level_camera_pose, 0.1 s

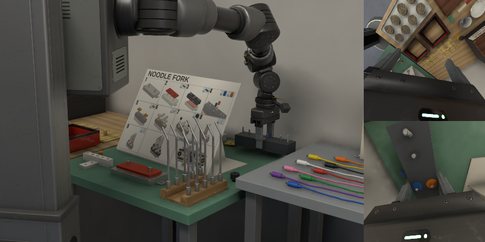R 273 506 1735, 0 100 0, -63 0 -78, 56. L -513 189 1892, 0 100 0, 17 0 99, 110. Base. Camera 549, 0 24 97, 100 0 0
R568627684500600500437500422056 L372547723500600500517500599110 B500500500

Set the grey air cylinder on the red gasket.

R568614683500600500449500414045 L371547722500600500517500599110
